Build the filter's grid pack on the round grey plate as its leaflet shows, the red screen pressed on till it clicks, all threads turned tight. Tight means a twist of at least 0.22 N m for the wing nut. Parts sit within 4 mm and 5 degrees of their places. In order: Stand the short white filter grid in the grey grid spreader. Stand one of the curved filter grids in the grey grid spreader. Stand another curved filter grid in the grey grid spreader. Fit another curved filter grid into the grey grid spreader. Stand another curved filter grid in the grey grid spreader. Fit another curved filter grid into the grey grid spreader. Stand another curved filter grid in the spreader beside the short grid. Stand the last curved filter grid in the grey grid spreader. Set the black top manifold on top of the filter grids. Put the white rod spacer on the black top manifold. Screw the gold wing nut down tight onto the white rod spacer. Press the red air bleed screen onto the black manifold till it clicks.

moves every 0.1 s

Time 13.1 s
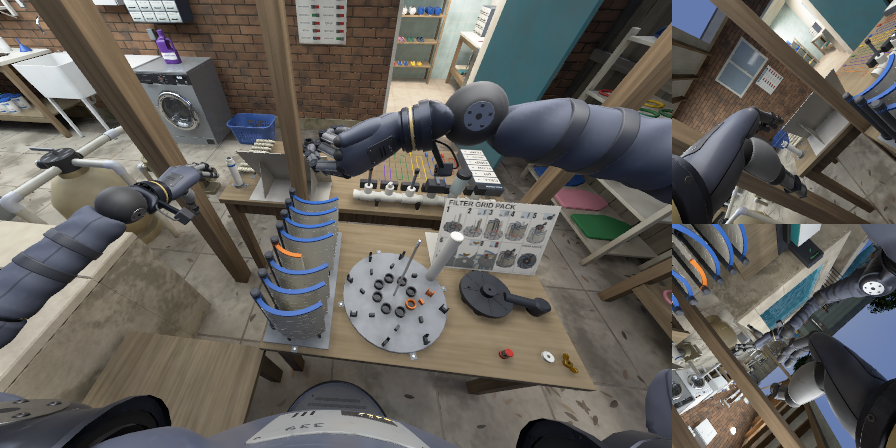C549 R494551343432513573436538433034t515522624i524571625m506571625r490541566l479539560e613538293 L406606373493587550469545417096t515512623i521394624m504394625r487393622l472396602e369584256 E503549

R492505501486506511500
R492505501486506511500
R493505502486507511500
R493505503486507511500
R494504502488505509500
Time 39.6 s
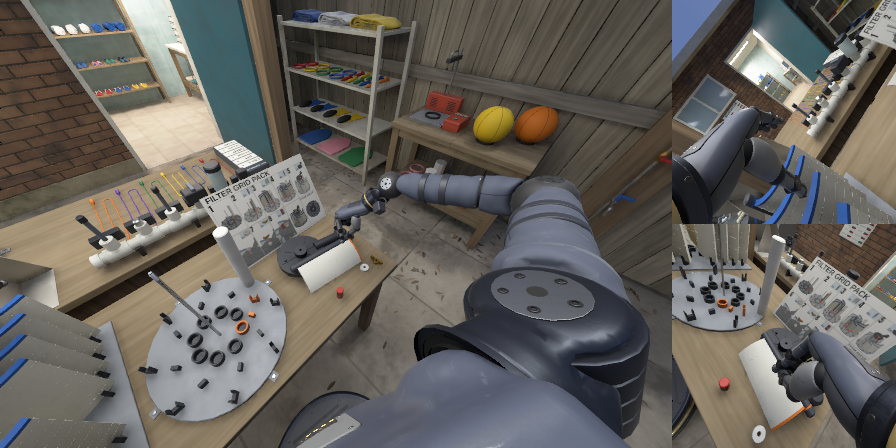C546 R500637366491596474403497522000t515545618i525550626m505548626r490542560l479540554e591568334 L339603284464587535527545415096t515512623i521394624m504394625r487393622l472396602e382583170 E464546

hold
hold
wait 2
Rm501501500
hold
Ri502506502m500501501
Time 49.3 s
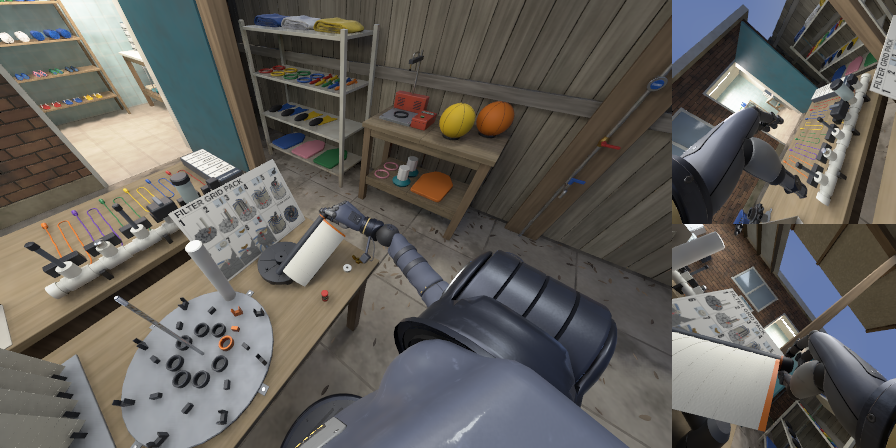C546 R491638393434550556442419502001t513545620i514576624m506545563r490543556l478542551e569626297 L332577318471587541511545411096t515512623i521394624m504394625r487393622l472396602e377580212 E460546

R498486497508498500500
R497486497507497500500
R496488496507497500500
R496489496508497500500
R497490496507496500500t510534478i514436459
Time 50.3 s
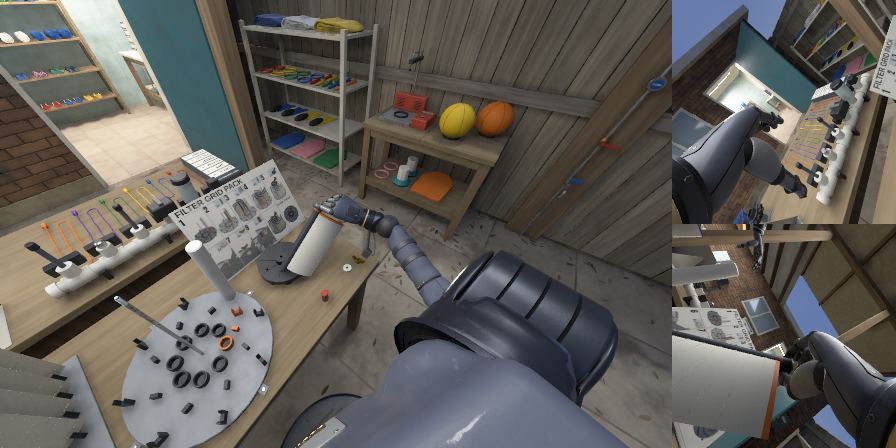C546 R487625390426534559442424471001t512543620i515575623m506545563r490543556l478542551e568626299 L332577318471587541511545411096t515512623i521394624m504394625r487393622l472396602e377580212 E460546

R497490496507497500500
R497490496507497500500e502498504
R496490496507496500500
R496490496507495499500
R496491496506495499500
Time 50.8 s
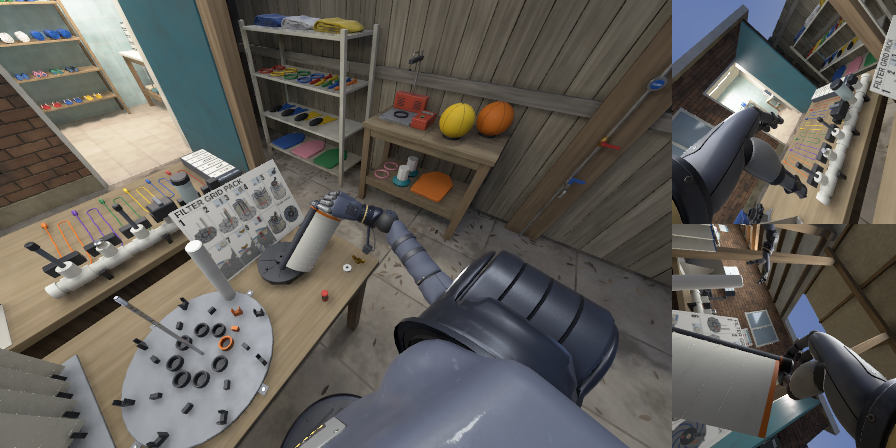C546 R485619387422527557444430457002t513543621i515575623m506545563r490543556l478542551e568624301 L332577318471587541511545411096t515512623i521394624m504394625r487393622l472396602e377580212 E460546

R496492496506495499500
R495493495506496499500
R495494495507495499500
R495494495507495499500
R496494496506495499500
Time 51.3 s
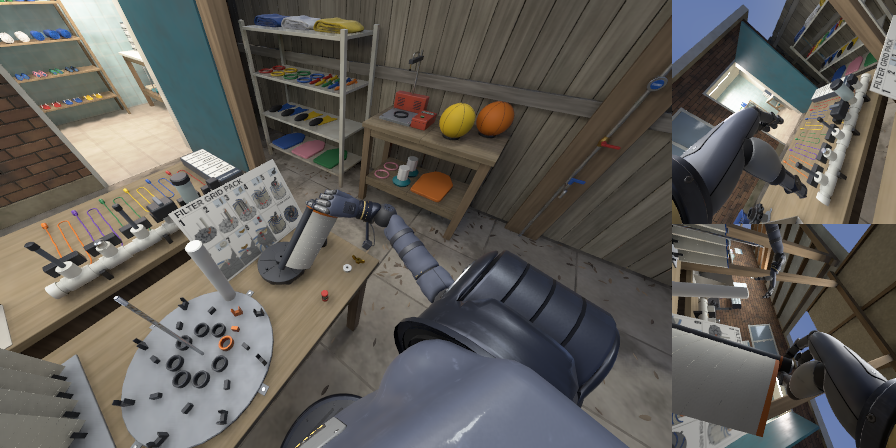C546 R482616385418522553447437444002t514543621i515575623m506545563r490543556l478542551e567623304 L332577318471587541511545411096t515512623i521394624m504394625r487393622l472396602e377580212 E460546

R496494496506495499500
R496493496506495499500
R495493495506495499500
R495494495506495499500
R495494496506495499500
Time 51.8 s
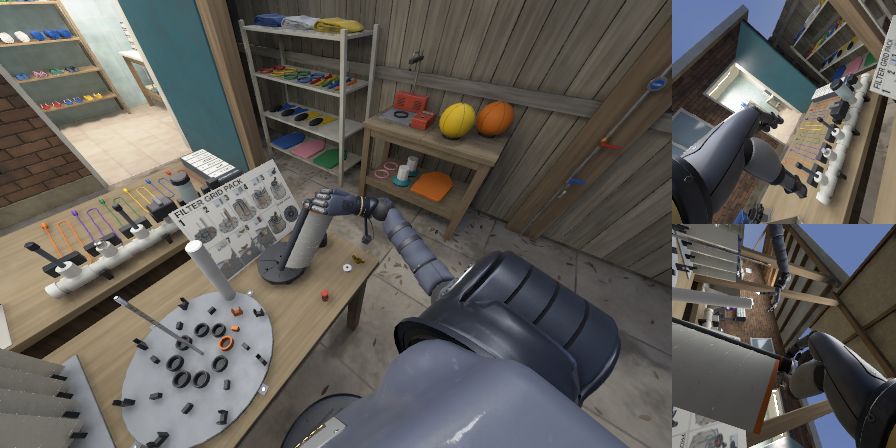C546 R479612382414518548451446432002t514543621i515575623m506545563r490543556l478542551e566622308 L332577318471587541511545411096t515512623i521394624m504394625r487393622l472396602e377580212 E460546

R495493496506495498500
R495494495506495498500
R497495496504496499500
R499497498502498500500
hold
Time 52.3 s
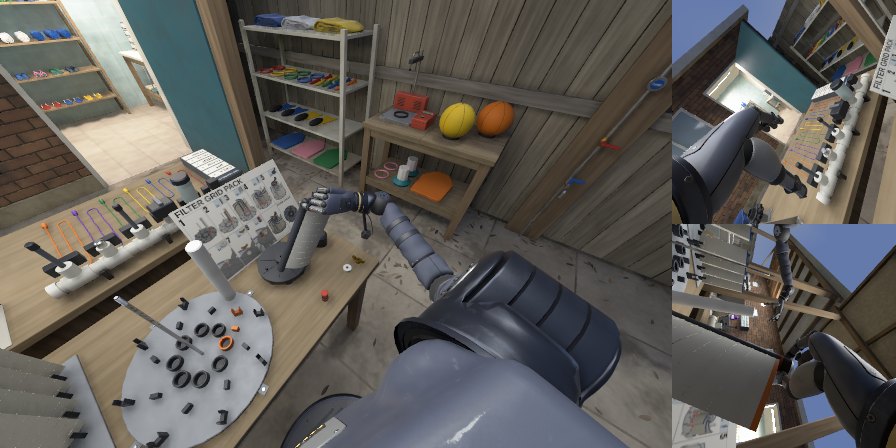C546 R478610381411516543455452425002t515543621i515575623m506545563r490543556l478542551e566620311 L332577318471587541511545411096t515512623i521394624m504394625r487393622l472396602e377580212 E460546

hold
R500500500
R498499499501499499500
R496496497503496498500
R495494495505495498500
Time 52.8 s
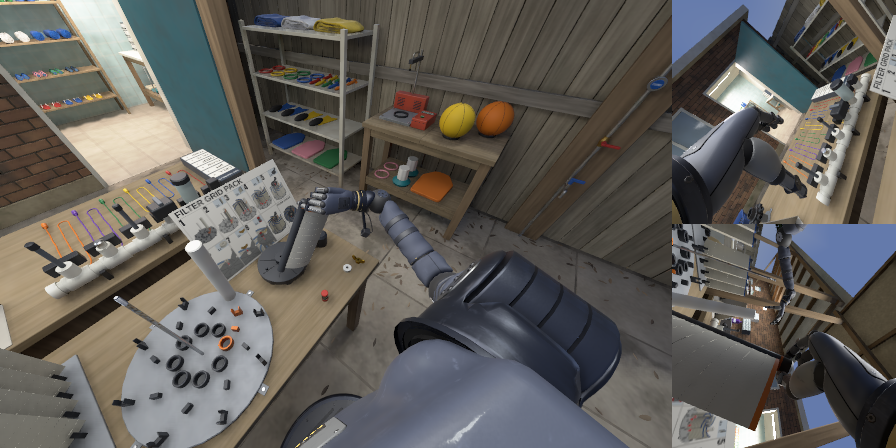C546 R476609380410516541457456422002t515543621i514575623m506545563r490543556l478542551e565620312 L332577318471587541511545411096t515512623i521394624m504394625r487393622l472396602e377580212 E460546

R495494495505494498500
R495494495505494498500
R495495495505494498500e501493510
R494495495505494498500t507534477i515438459
R494494495505494497500
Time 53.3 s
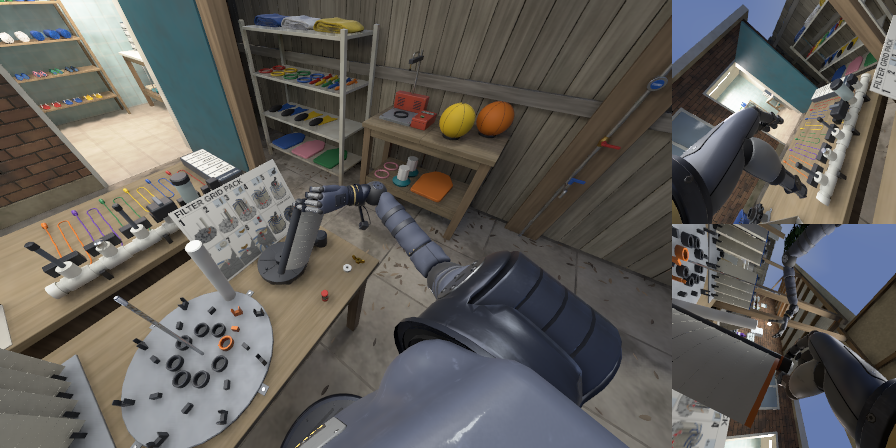C546 R474607377407516533463464414002t516543621i514575623m506545563r490543556l478542551e565617317 L332577318471587541511545411096t515512623i521394624m504394625r487393622l472396602e377580212 E460546

R494494495506494497500
R495494495506494498500
R495494495505494498500
R494495495505495498500t503535477i515439460
R493495495505494497500
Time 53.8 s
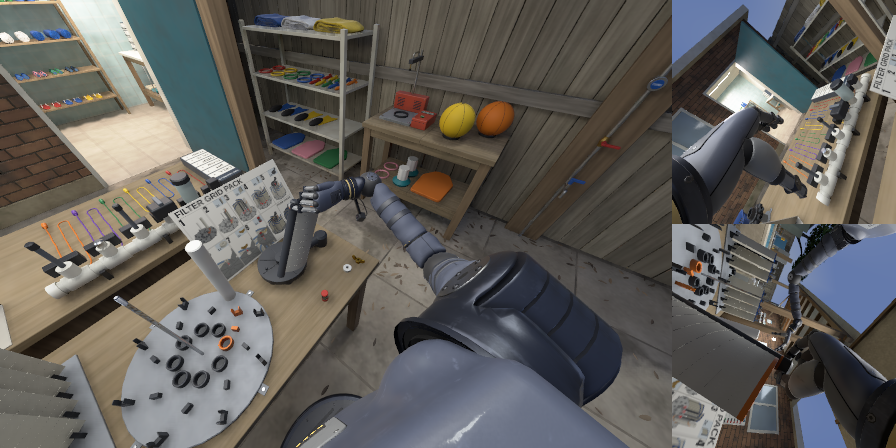C546 R470604374405517524472476407002t518542621i514574623m506545563r490543556l478542551e563614322 L332577318471587541511545411096t515512623i521394624m504394625r487393622l472396602e376580212 E460546

R494495494504494497500
R494495494504494497500
R494495495504494497500
R494495495504494497500
R494495495504494496500
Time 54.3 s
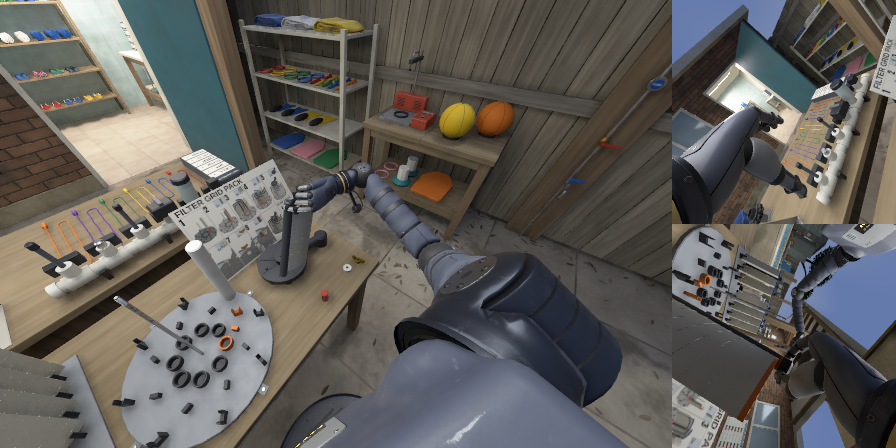C546 R467602371403522515482485403002t518542621i514574623m506545563r490543556l478542551e560610327 L332577318471587541511545411096t515512623i521394624m504394625r487393622l472396602e377580212 E460546

R494496494504493496500t503535478
R494495495504494497500
R493495495504494497500
R494495494504494496500
R493495494504494497500
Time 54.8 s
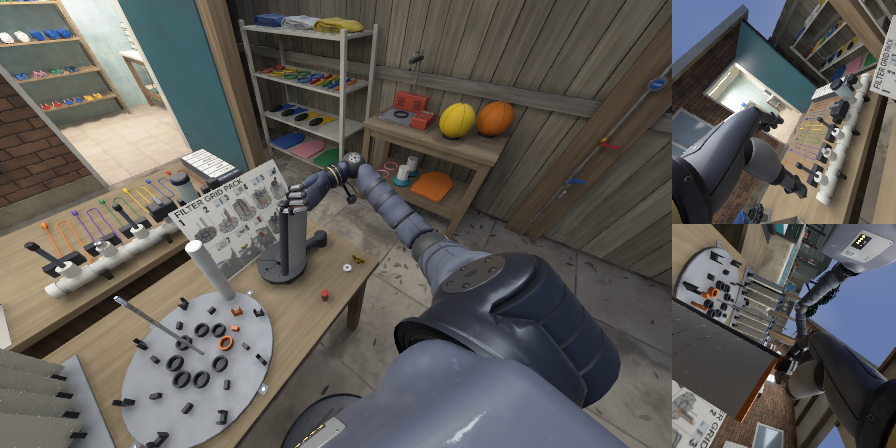C546 R463600367404528505493494400002t518542621i514574623m506545563r490543556l478542551e557607332 L332577318471587541511545411096t515512623i521394624m504394625r487393622l472396602e377580212 E460546

R493496493504493497500t502535477i514438459
R490496488504493497500
R486496481503493497500
R482497475502494499500e492500501
R480498471501494499500
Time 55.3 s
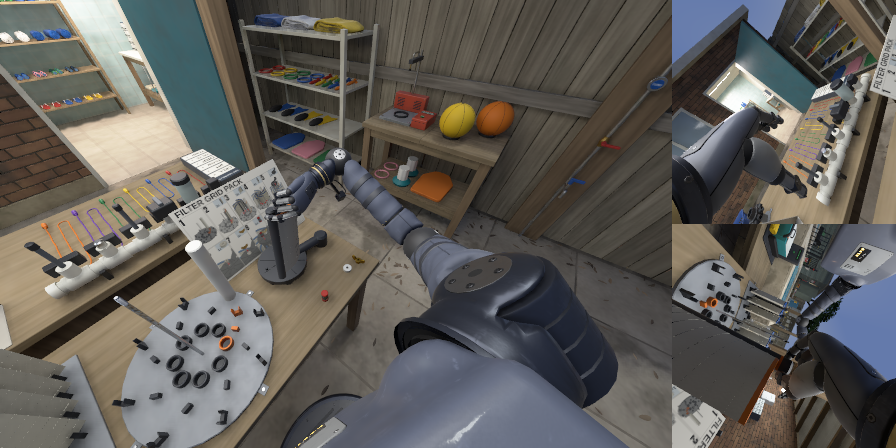C546 R456598358405531495505500400002t517542621i514574623m506545563r490543556l478542551e552605334 L332577318471587541511545411096t515512623i521394624m504394625r487393622l472396602e377580212 E460546

R480498470500494500500
R481498470500495500500
R481499470500495500500
R480499470500494500500
R480498470500494500500
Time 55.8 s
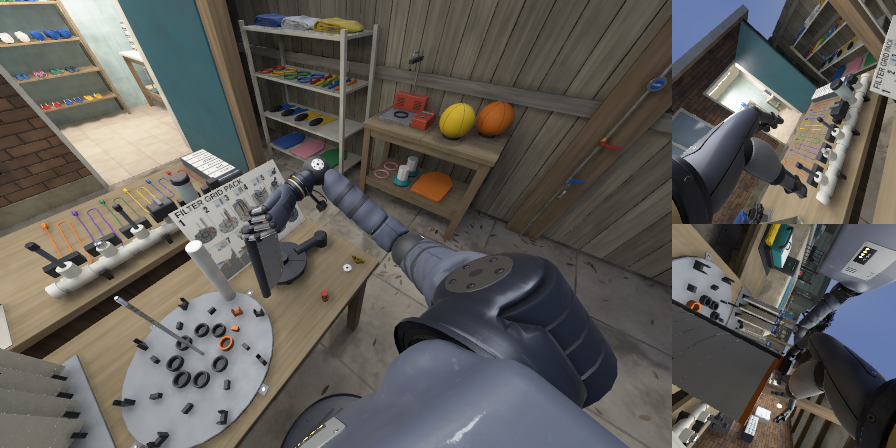C546 R445598341406532485515500401002t517542621i514574623m506545563r490543556l478542551e545608332 L332577318471587541511545411096t515512623i521394624m504394625r487393622l472396602e377580212 E460546

R480498470500495500500
R480499470500495500500
R480499470500495500500
R481498471500495501500t502535477i514438458
R481499471500494500500e483502498
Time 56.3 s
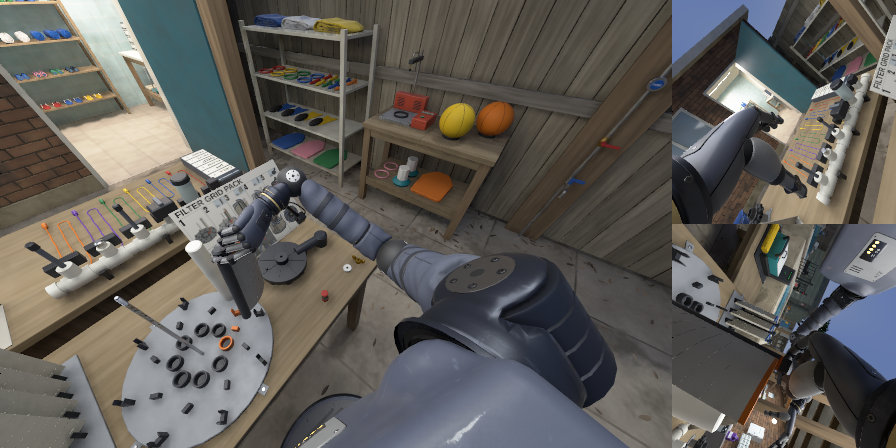C546 R434597325408531477525500403002t516542621i514574623m506545563r490543556l478542551e536611330 L332577318471587541511545411096t515512623i521394624m504394625r487393622l472396602e377580212 E460546

R480499470500494500500e482501498
R480499470500495500500
R480498470500495500500
R481498470500495500500
R482499472499495500500
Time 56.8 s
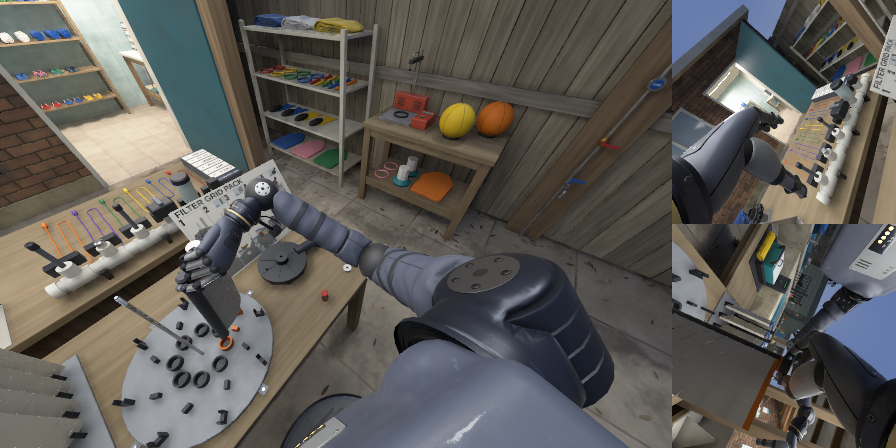C546 R424597308411531468534500406002t515543621i514574623m506545563r490543556l478542551e525612328 L332577318471587541511545411096t515512623i521394624m504394625r487393622l472396602e377580212 E460546

R484499476500495500500
R489499483500497500500
R495499492
hold
hold
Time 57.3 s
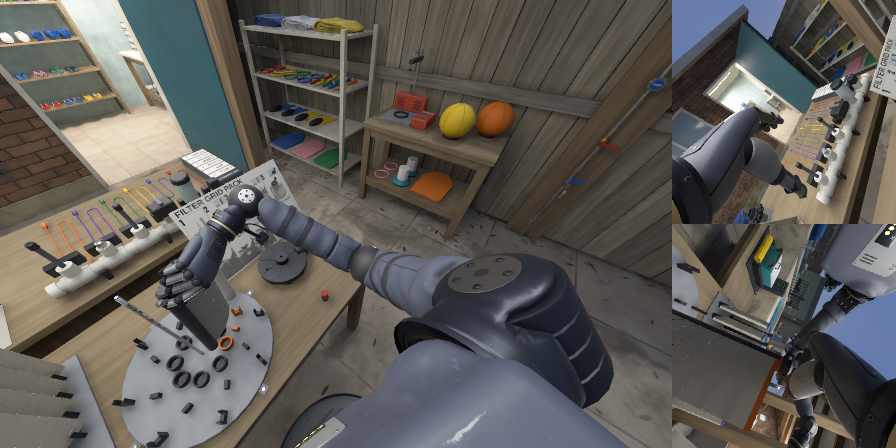C546 R419596302412531464537499407002t515543621i514574623m506545563r490543556l478542551e519612325 L332577318471587541511545411096t515512623i521394624m504394625r487393622l472396602e377580212 E460546

hold
hold
hold
R499506502501499500500
R497512504502498499500
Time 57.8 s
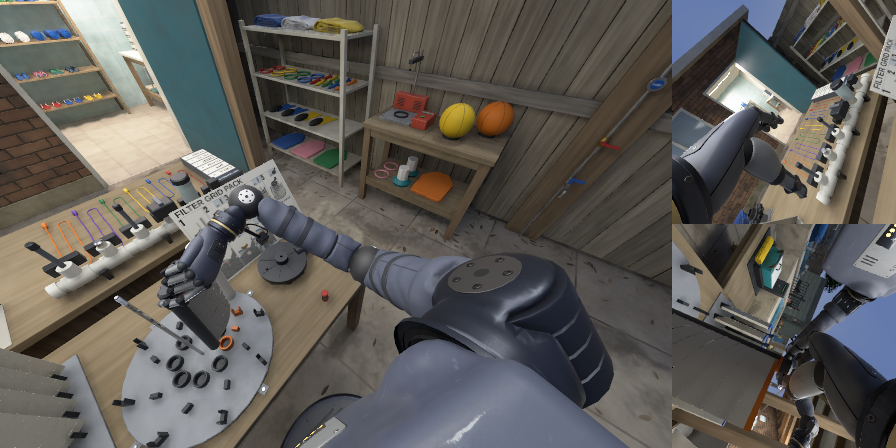C546 R419598303412532464538500408002t515543621i514574623m506545563r490543556l478542551e519612326 L332577318471587541511545411096t515512623i521394624m504394625r487393622l472396602e377580212 E460546

R496515504503498498500
R495516504503498498500
R496515504503498498500
R497512503503498499500
R499507502
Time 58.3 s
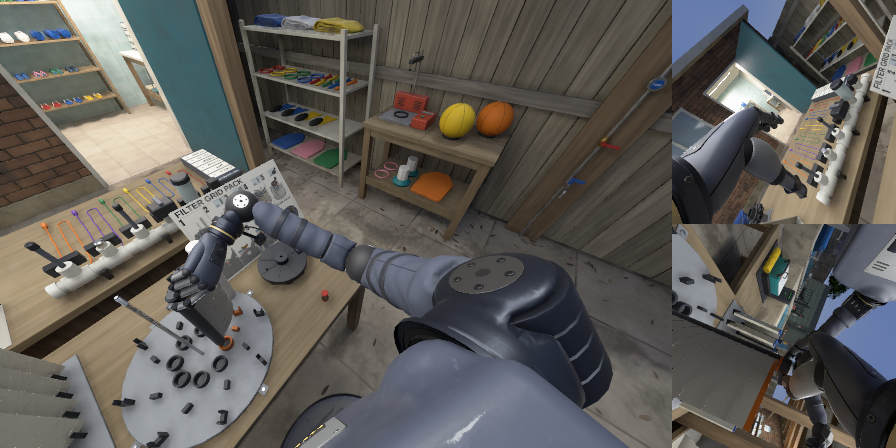C546 R417606305415536462542503409002t515543621i514574623m506545563r490543556l478542551e517611326 L332577318471587541511545411096t515512623i521394624m504394625r487393622l472396602e377580212 E460546

hold
R500500500
hold
hold
hold
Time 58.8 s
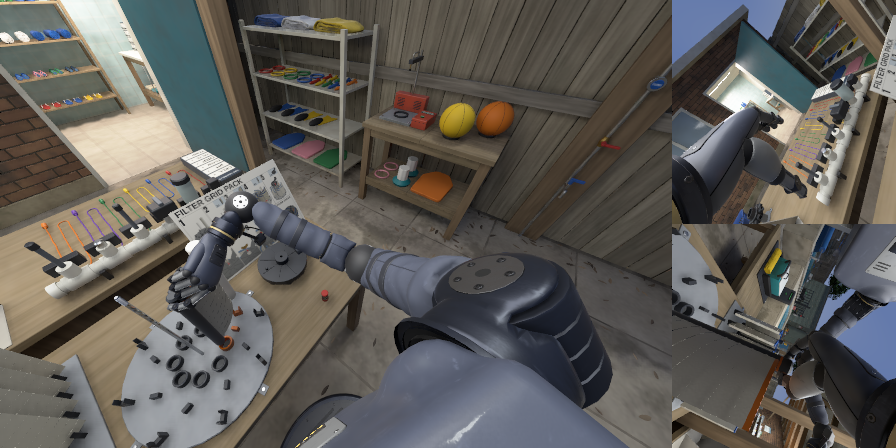C546 R417607305415536462542504409002t515543621i514574623m506545563r490543556l478542551e517611326 L332577318471587541511545411096t515512623i521394624m504394625r487393622l472396602e377580212 E460546

R501505499500501499500
R501510499500501498500
R501514499
R500515500
R500515500
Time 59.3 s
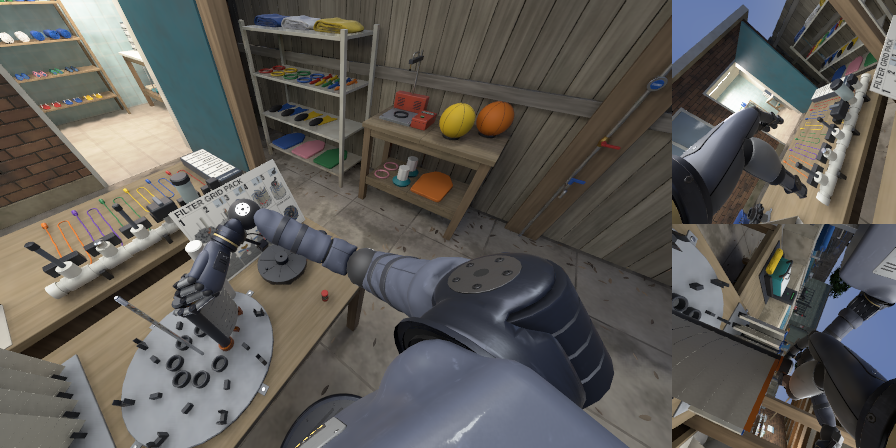C546 R417613305415537463541503409002t515543621i514574623m506545563r490543556l478542551e518612324 L332577318471587541511545411096t515512623i521394624m504394625r487393622l472396602e377580212 E460546

R500513500
R500507500
R501502500
hold
hold
Rt502527485i510447474
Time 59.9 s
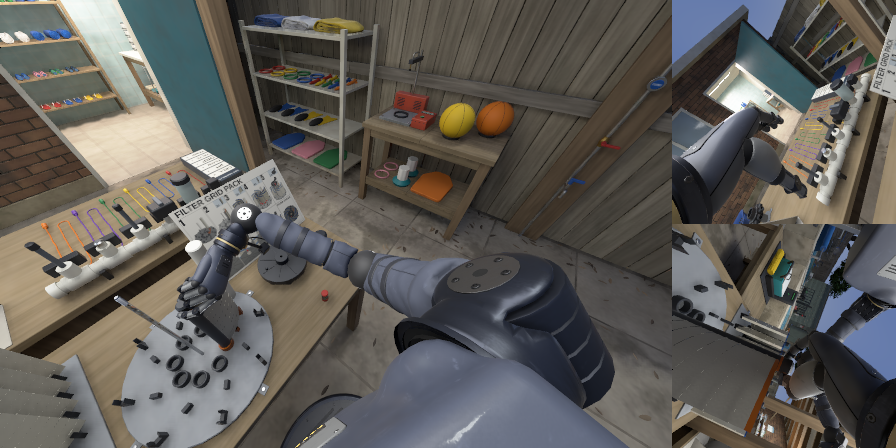C546 R417616305415537463541503409002t514543621i514575623m506545563r490543556l478542551e518613323 L332577318471587541511545411096t515512623i521394624m504394625r487393622l472396602e376580212 E460546

R499500500t500510496i503478495
Rt500499500i500501500
R500500500t500501499i500505500
Rt500500499i500506500
Rt500498499i500504500
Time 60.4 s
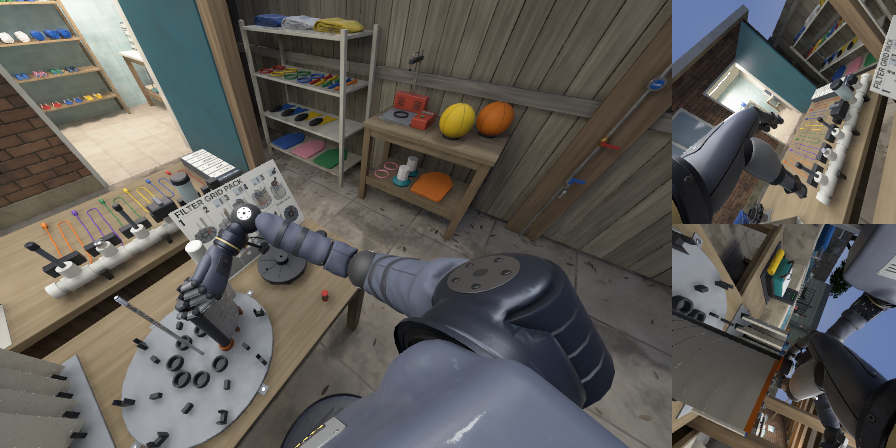C546 R417616305415538463541503409007t514539621i514578623m506545563r490543556l478542551e518613323 L332577318471587541511545411096t515512623i521394624m504394625r487393622l472396602e377580212 E460546

Rt500483502i500505501m500499505r500500503l501499503
Rt501482503i501503502m500500506r500499504l500499503
R500498500t501485503i501500502m500500506r500498507l501498506
R500494500t501493501i501496501m500500506r500499504l500499503
R500488500t500497500i500495500m500499505r500500504
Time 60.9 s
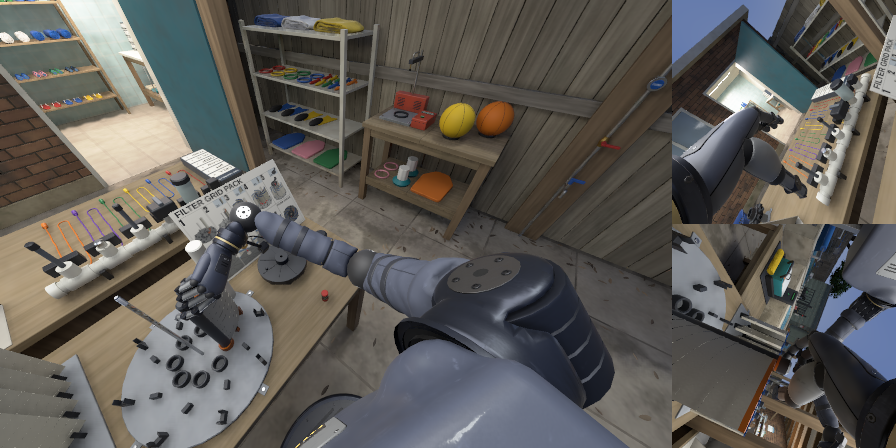C546 R417614305415538463541503409026t515520624i515579625m507544572r490541562l478539556e518613324 L332577318471587541511545411096t515512623i521394624m504394625r487393622l472396602e377580212 E460546

R500481500t500498500i500495500r500500502l500500502
R500477500r500500502
R501480499r500500502
R501485499l501500502
R500492500r500499501
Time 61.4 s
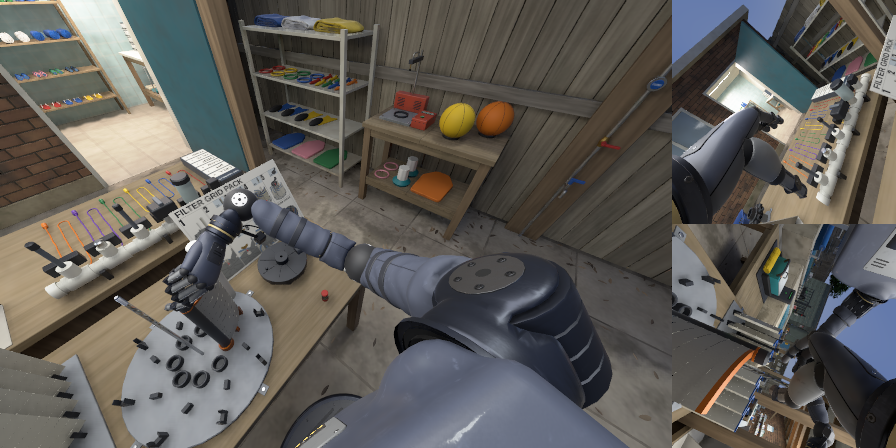C546 R417604305415538463541503409025t515519624i515575625m506543574r490541565l479539559e516610326 L332577318471587541511545411096t515512623i521394624m504394625r487393622l472396602e377580212 E460546

hold
hold
Rm500500501
Re502498503
R500496500e502494503 L500496500e500497500
R500489500e501489501 L500490500e500490500
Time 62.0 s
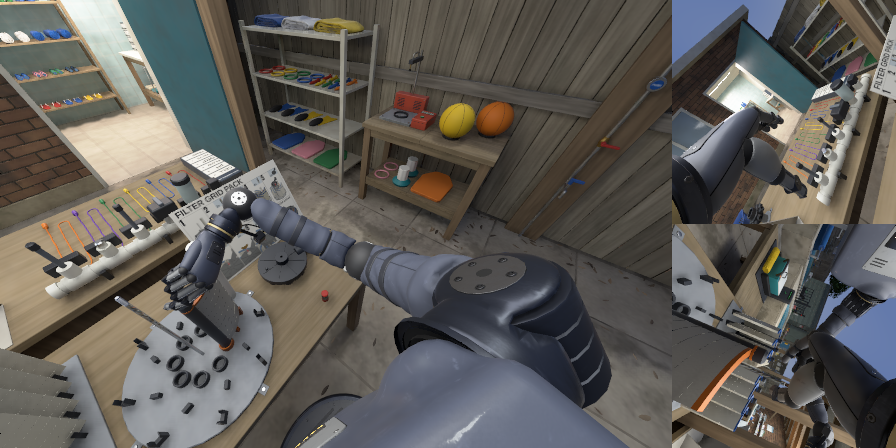C546 R417604305415538463541503409025t515519624i515575625m506543574r490540566l479539559e516610327 L332577318471587541511545411096t515512623i521394624m504394625r487393622l472396602e377580212 E460546

R500482500e500483500 L501482500e500483500
R501477500e500479500 L501477499e500479500
R501473500e499477501 L500472499e499476501
R500475500e499478501 L500475500e499477501
R500480500e500480500 L500480501e500480500
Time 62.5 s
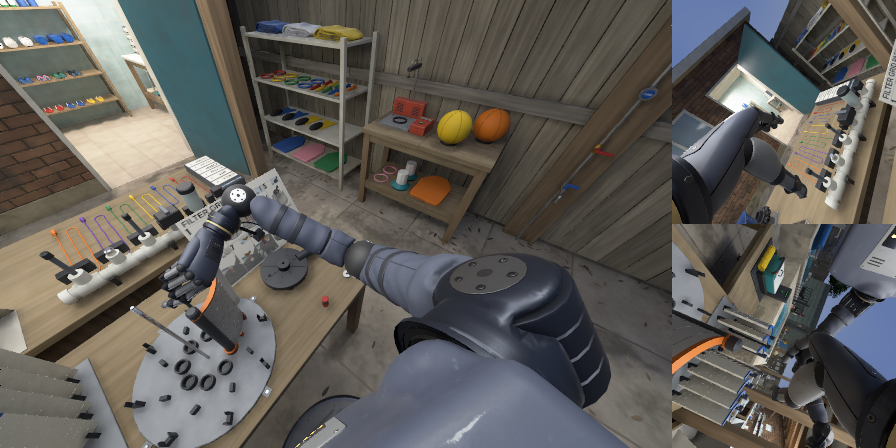C546 R417602305415537463541503409025t515519624i515575625m506543575r490540566l479539559e516610327 L332575318471587541511545411096t515512623i521394624m504394625r487393622l472396602e376580213 E460546

R500482500e500481499 L500482500e500481500
R500481500e500480499 L500481500e500481500
R500479499e500479500 L501479500e500479500
R501479499e500479500 L501478500e500479500
R501480500e501479500 L500479500e500479500
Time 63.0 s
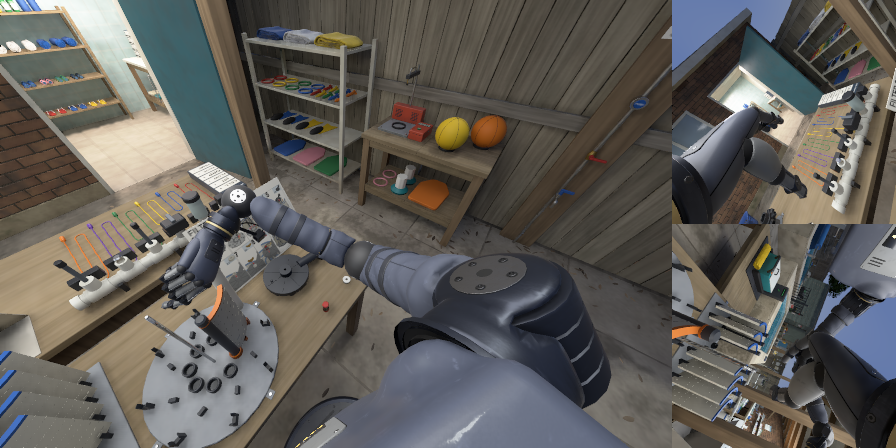C546 R417603305415538463541503409025t515519624i515575625m506543575r490540566l479539559e516610327 L332575318471587541511545411096t515512623i521394624m504394625r487393622l472396602e376580213 E460546

R500479501e500479500 L500479500e500479500
R500480500e500480500 L500481500e500480499
R500485500e501482499 L500485500e501483498
R500493500e502488498 L500493499e501490498
R500498500
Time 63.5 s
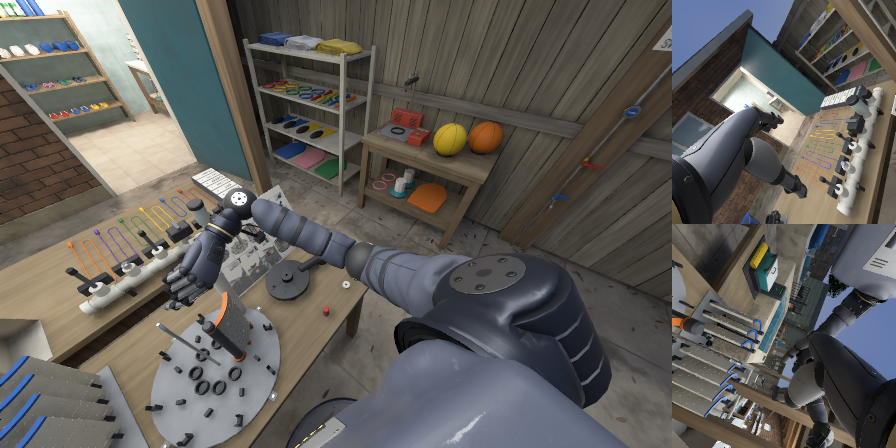C546 R417605305415538463541503409025t515519624i515575625m506543575r490540566l479539559e516610327 L332577318471587541511545411096t515512623i521394624m504394625r487393622l472396602e376580212 E460546

L500500500
hold
hold
hold
B500500504
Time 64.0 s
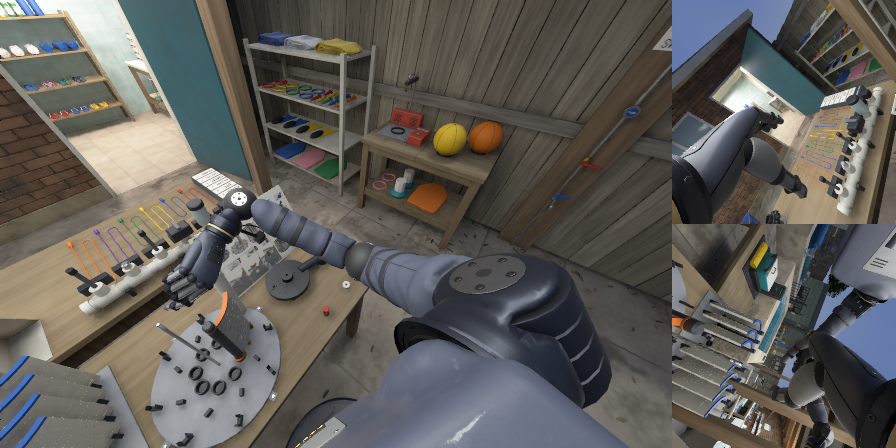C546 R417604305415538463541503409025t515519624i515575625m506543575r490540566l479539559e516610327 L332577318471587541511545411096t515512623i521394624m504394625r487393622l472396602e377580212 E460546

B500500512
B500500523
L499500498 B500500534
R499500498 B500500544
L498500497 B500500553
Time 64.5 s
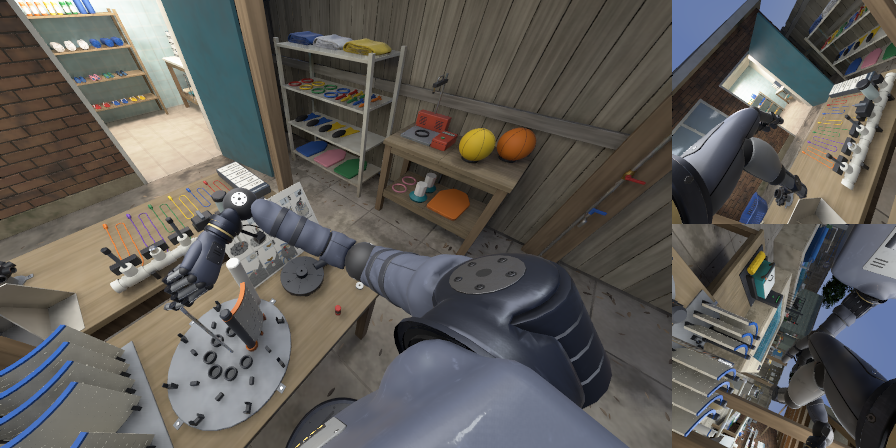C546 R417605305415537463541503409025t515519624i515575625m506543575r490540566l479539559e518610326 L332577318471587541511545411096t515512623i521394624m504394625r487393622l472396602e376580214 E460546

R499499498 B500500561
B500500568
L500499499 B500500573
R500500499 B500500577
B500500579
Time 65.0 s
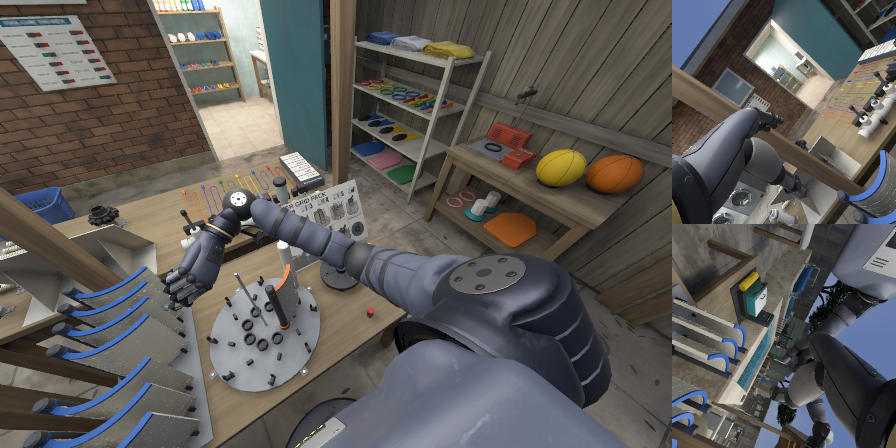C546 R417604304415538463541503409025t515519624i515575625m506543575r490540566l479539559e519610326 L331577317471587541511545411096t515512623i521394624m504394625r487393622l472396602e376580215 E460546

B500500580
L501500499 B500500580
B500500578
B500500573
L501499500 B500500568
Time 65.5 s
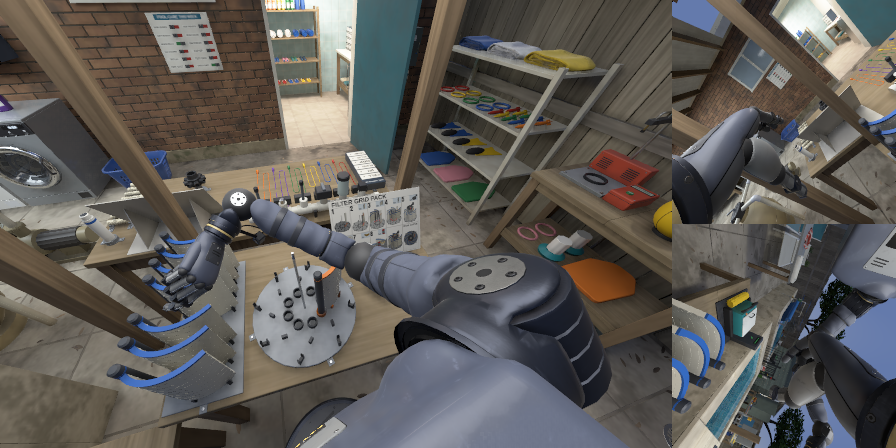C546 R417604304415538463541503409025t515519624i515575625m506543575r490540566l479539559e516610327 L331577317471587541511545412096t515512623i521394624m504394625r487393622l472396602e377580212 E460546

B500500561
B500500554
L502499501 B500500544
L502499502 B500500535
B500500524
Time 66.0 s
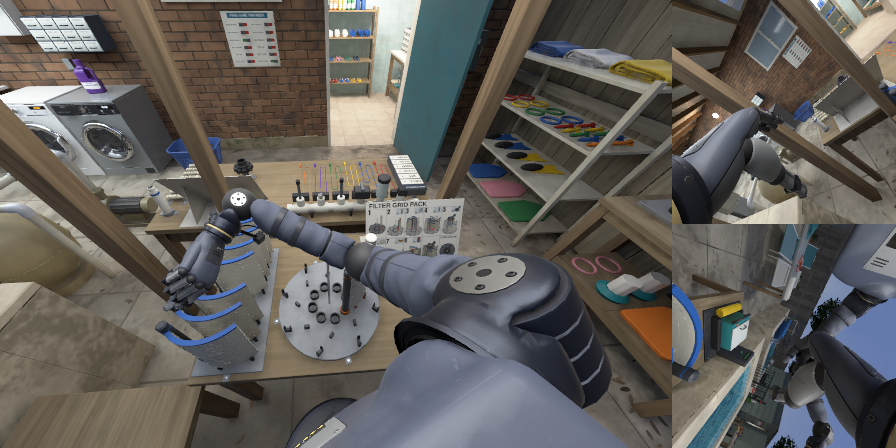C546 R417604304415538463541503409025t515519624i515575625m506543575r490540566l479539559e516610327 L332577318471587541511545412096t515512623i521394624m504394625r487393622l472396602e377580212 E460546

R502500502 L501500502 B500500514
L502500503
hold
hold
hold
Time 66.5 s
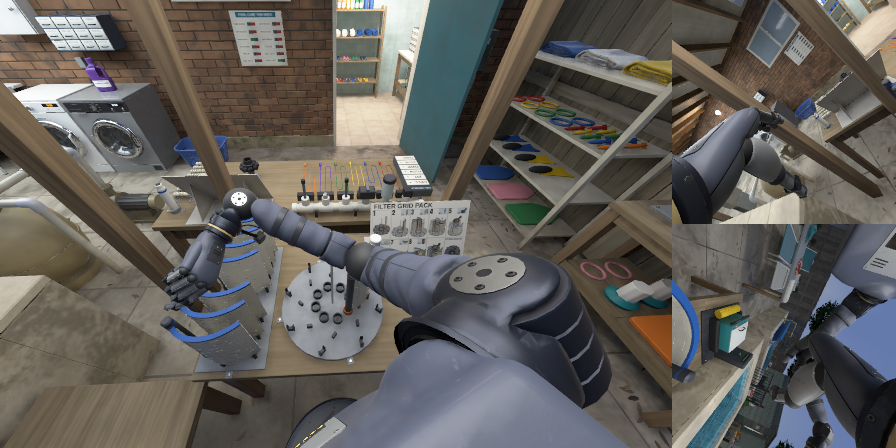C546 R417604305415537463541503409025t515519624i515575625m506543575r490540566l479539559e516610326 L332577318471587541511545411096t515512623i521394624m504394625r487393622l472396602e377580212 E460546

hold
hold
Rt500497501i500504501m500500503
Rt500488502i502513502m499504520
Rt500478501i505520501m498521540
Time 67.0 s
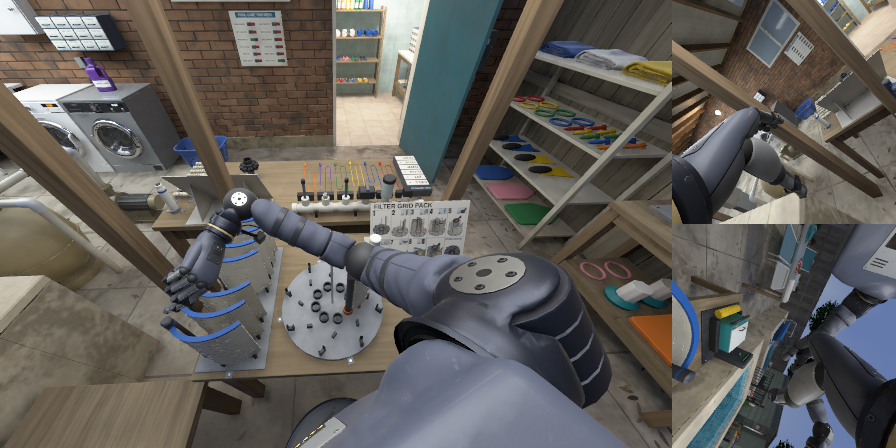C546 R417604305415538463541503409038t515511626i516584627m506544588r490540566l479539559e516610327 L332577318471587541511545411096t515512623i521394624m504394625r487393622l472396602e377580212 E460546

Rt500475498i508522499m499554544
Rt500481497i507517497m500555528
Rm502540509
Rm502517500
Ri500504499
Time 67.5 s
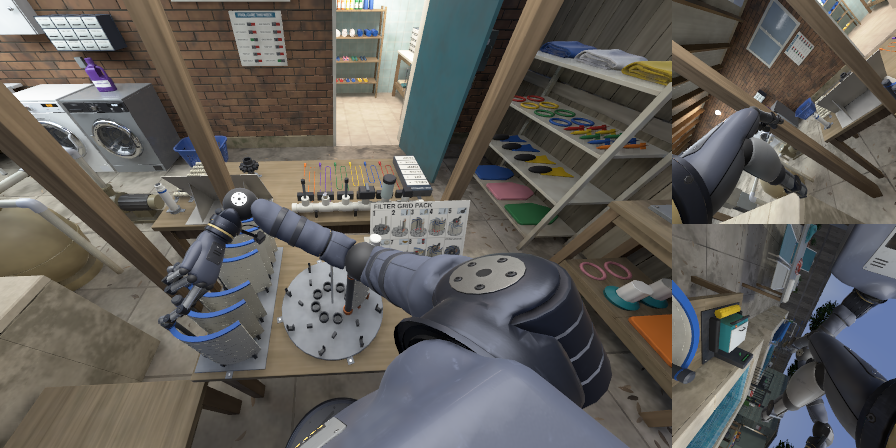C546 R417604305415538463541503409096t515488623i524602626m506604625r490540566l479539559e516610327 L332577318471587541511545411096t515512623i521394624m504394625r487393622l472396602e377580212 E460546

hold
Rm500501500
hold
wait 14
R499495499501501497500t500512501i500490501m500492500
R498489498502503493500t500517501i500485501m500488500
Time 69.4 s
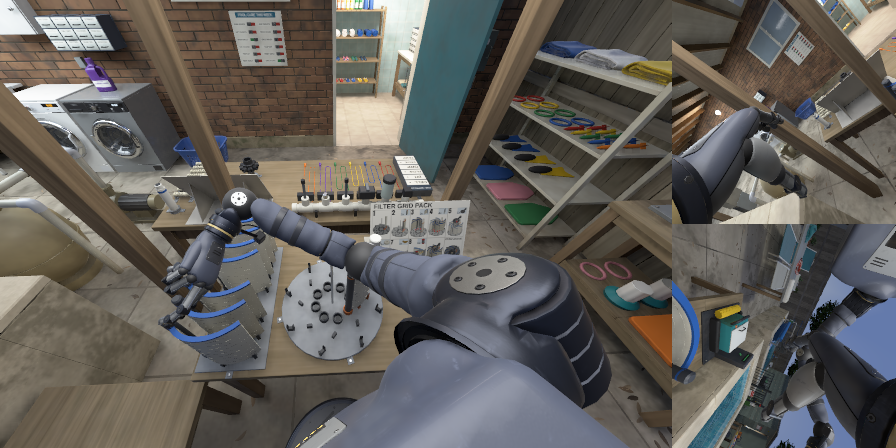C546 R417604305416539464541503409096t515491624i523603625m507605625r490540566l479539559e516609327 L332577318471587541511545411096t515512623i521394624m504394625r487393622l472396602e377580212 E460546

R497484496504505489500t500515501i500487500m500488500
R496483495504506486500t500512500i500489500m500488500
R495486495504507484500t500514500i500488500m500488500
R495490495504507483500t500513500i500487500m500488500
R495496495504507483500t500512500i500488500m500488500
